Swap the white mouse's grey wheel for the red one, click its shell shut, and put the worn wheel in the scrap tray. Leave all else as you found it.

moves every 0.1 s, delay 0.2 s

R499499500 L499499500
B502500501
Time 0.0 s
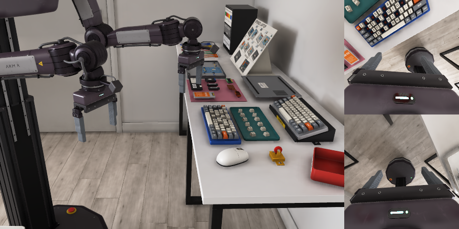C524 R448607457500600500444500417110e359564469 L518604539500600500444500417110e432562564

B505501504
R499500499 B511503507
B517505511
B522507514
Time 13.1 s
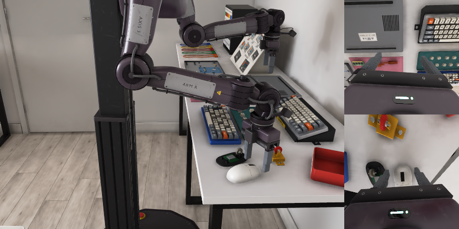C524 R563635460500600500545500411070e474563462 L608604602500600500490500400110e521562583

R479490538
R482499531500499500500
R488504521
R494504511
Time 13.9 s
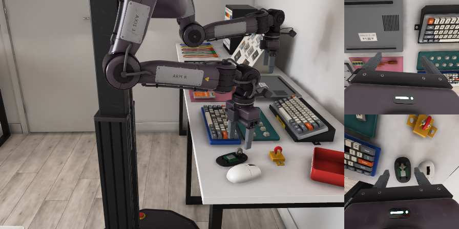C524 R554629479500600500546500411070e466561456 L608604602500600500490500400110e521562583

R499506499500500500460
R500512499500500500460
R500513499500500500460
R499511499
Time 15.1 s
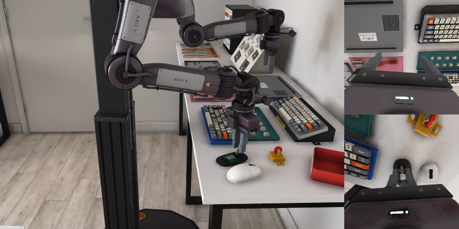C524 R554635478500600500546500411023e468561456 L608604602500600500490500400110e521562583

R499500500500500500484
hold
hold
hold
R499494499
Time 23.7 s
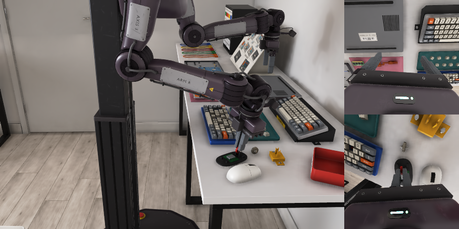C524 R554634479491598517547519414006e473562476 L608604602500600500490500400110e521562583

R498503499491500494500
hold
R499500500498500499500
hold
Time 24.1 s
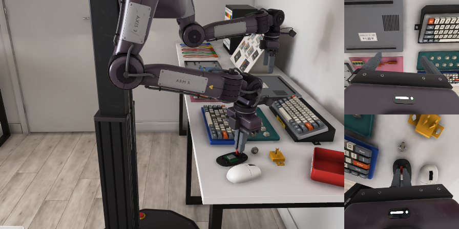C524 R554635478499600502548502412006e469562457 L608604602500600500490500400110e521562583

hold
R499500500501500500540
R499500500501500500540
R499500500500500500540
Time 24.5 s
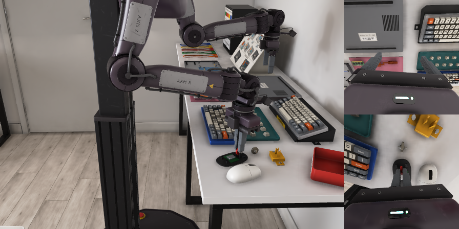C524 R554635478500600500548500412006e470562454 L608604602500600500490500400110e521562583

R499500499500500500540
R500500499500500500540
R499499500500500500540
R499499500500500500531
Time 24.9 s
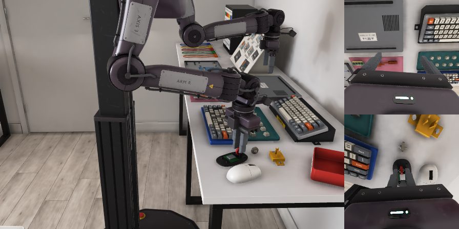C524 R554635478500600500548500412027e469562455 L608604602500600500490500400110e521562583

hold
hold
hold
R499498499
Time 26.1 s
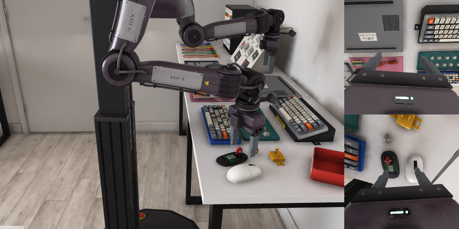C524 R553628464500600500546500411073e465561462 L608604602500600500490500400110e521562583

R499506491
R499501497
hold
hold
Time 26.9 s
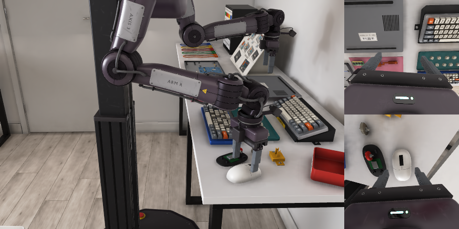C524 R553634454500600500544500410073e466561463 L608604602500600500490500400110e521562583

R499512499
hold
hold
hold
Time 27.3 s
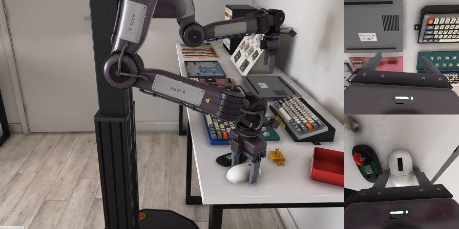C524 R553642454500600500544500410073e468561457 L608604601500600500490500400110e521562583

hold
hold
R499500500500500500497
hold
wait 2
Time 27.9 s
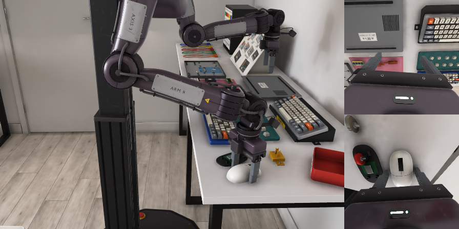C524 R553642454500600500544500410073e468561457 L608604602500600500491500400110e521562583

R499499500500500500497
hold
R499500500500500499497
hold
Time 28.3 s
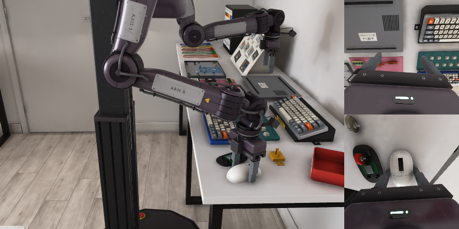C524 R553642454500600500544500410067e468561457 L608604602500600500491500400110e521562583

R499499499500500500497
hold
R500499500500500500497
R499500500
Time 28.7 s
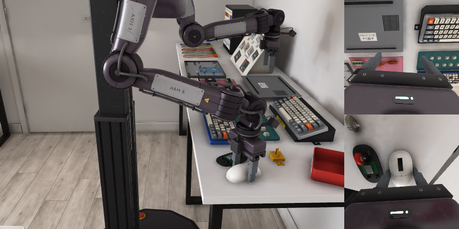C524 R553642454500600500544500410061e467561457 L608604602500600500491500400110e521562583

R499493500
R499480501500500500497
R496473511500499500500
R491477528500498500500
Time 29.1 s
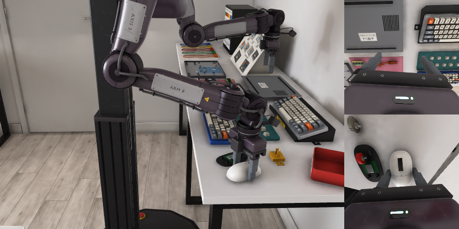C524 R553639454500600500544500410059e467561457 L608604602500600500491500400110e521562583

R489486542500498500500
R487496548500498500500
R489508538
R494520518
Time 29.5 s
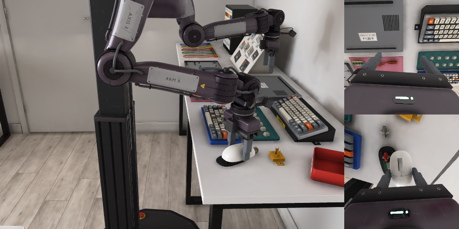C524 R550631468500600500547500412059e463560459 L608604602500600500491500400110e521562583

R498523505
R499517500
R499510500
hold
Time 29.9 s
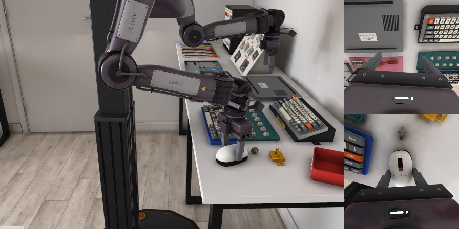C524 R548639476500600500547500412059e465560451 L608604602500600500491500400110e521561583

hold
hold
hold
R499504500500500500490
R499506500
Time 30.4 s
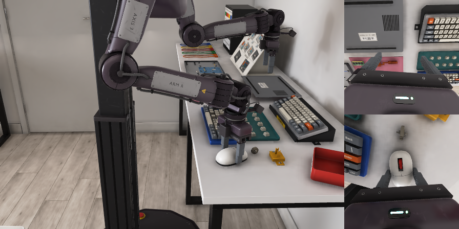C524 R548640476500600500547500412060e465560451 L608604602500600500491500400110e521561583

R499509500
R499511500
hold
hold
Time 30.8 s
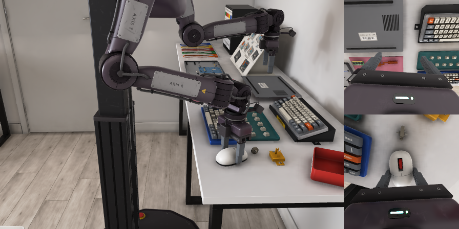C524 R548640476500600500547500412060e466560451 L607604602500600500491500400110e521561583

R498511499
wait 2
R498514499
R498516500
R498517500
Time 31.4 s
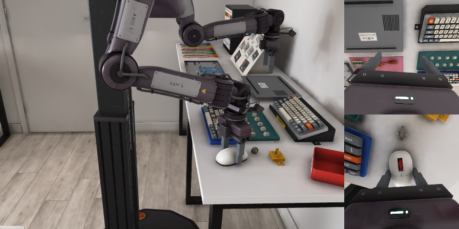C524 R548640476500600500547500412060e466560451 L607604602500600500491500400110e521561583

R498518500
hold
R498516500
R498510500
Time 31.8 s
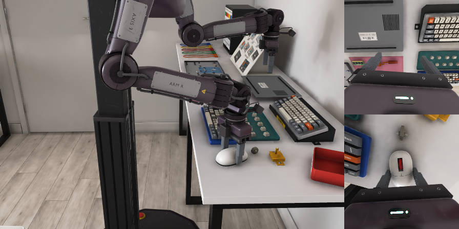C524 R548641476500600500547500412060e466560450 L607604602500600500491500400110e521561583

R498504500
R498500500
R498498500
hold
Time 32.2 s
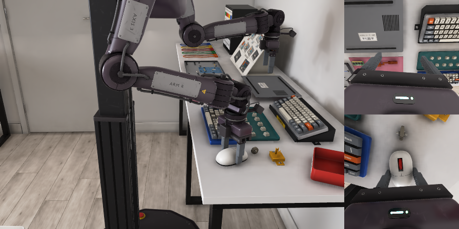C524 R548640476500600500547500412060e466560451 L608604602499600500491500400110e521562583

R498500500
hold
R500500499
hold
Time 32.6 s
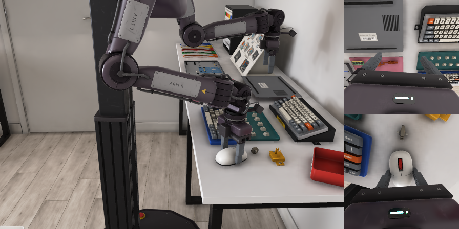C524 R548640476500600500547500412060e465560451 L608604602500600500491500400110e521562583

hold
hold
R499500500500500500510
hold
hold
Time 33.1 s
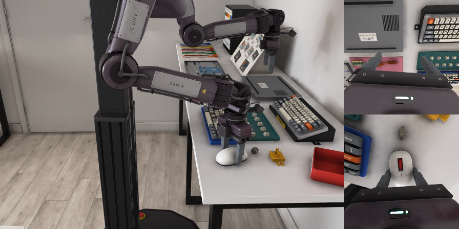C524 R548640476500600500547500412060e465560451 L608604602500600500490500400110e521562583

hold
hold
hold
R499496500
R499485499
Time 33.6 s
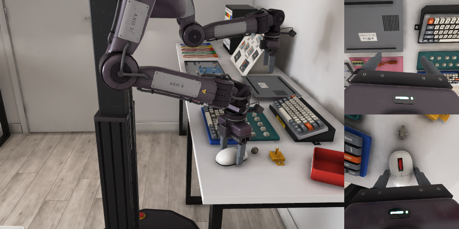C524 R548640476500600500547500412070e465560451 L608604602500600500490500400110e521562583

R503476501500501500500
R516475508500505500500
R530480514500510500500
R539488517500514500500
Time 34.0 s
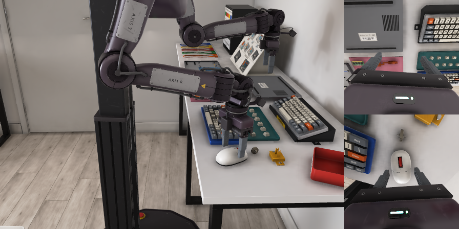C524 R549633476500600500546500411070e464560453 L608604602500600500490500400110e521561583

R540497517500514500500
R530503513500510500500
R518505508500506499500
R507503503500503499500
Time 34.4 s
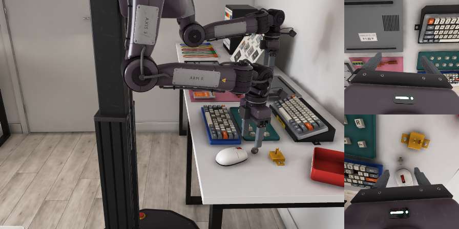C524 R566629483500600500528500404070e478564459 L608604602500600500490500400110e521561583

hold
hold
hold
hold
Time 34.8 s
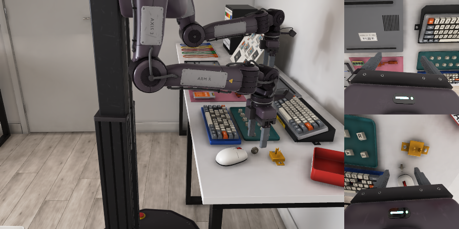C524 R569631485500600500524500403070e483564460 L608604602500600500490500400110e520562583

R497507500500500500460
R495514500500500500460
R495516499500500500460
R497514499
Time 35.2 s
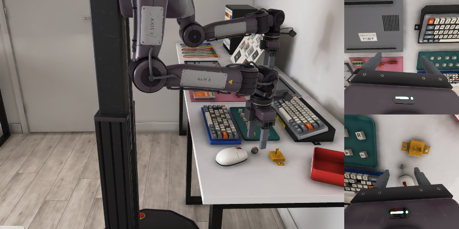C524 R569633485500600500524500403070e483564460 L608604602500600500490500400110e521562583

R499508499
R500502499500500500467
hold
R499499500
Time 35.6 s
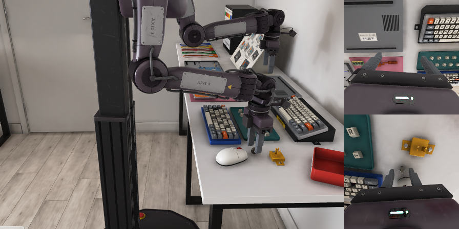C524 R568638485500600500524500403034e483564458 L608604602500600500490500400110e521562583

hold
hold
hold
hold
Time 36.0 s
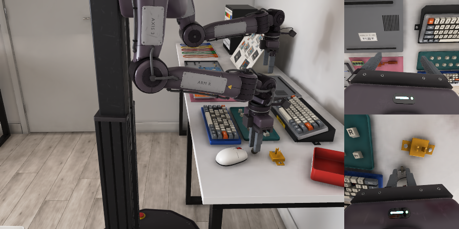C524 R568638485500600500524500403023e484564458 L608604602500600500490500400110e521562583

R499500500500500500484
hold
hold
hold
R499493499
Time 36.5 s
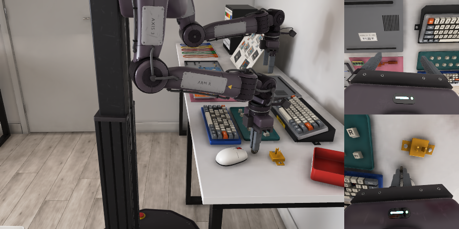C524 R568638485500600500524500403007e484564458 L608604602500600500490500400110e521562583

R499481499500500500497
R505470497500500499500
R514464491501500497500
R526469484501500497507
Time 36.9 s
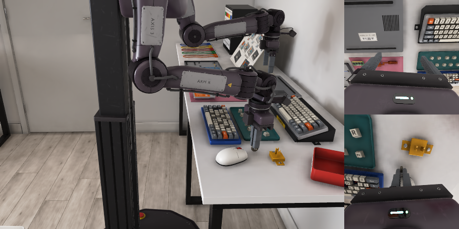C524 R568634485500600500524500403006e483564459 L608604602500600500490500400110e521562583

R537484479501500497500
R544494475501500496500
R545498474501500496500
R545499474501500496500
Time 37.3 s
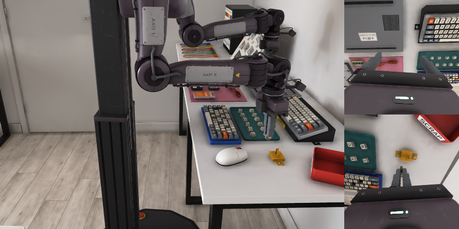C524 R579622478504600501524500403006e488565463 L607604602500600500491500400110e521562583

R544499474501500495500
R543499474501500495500
R542500475501500496500
R536502478500500497500
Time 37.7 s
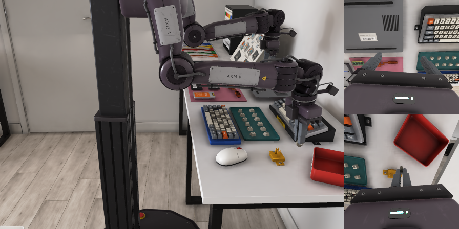C524 R599622467510599503524500403006e504563463 L608604602500600500490500400110e521562583

R527504484500500498500
R515504490
R505501495
hold
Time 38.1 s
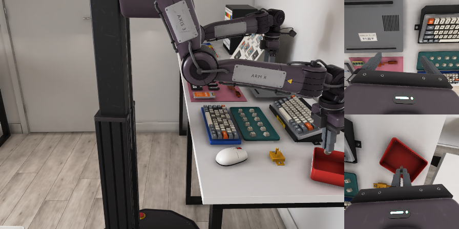C524 R616623457514599504525500403006e518559459 L608604602500600500491500400110e520562583

R498499500500500499500
hold
hold
hold
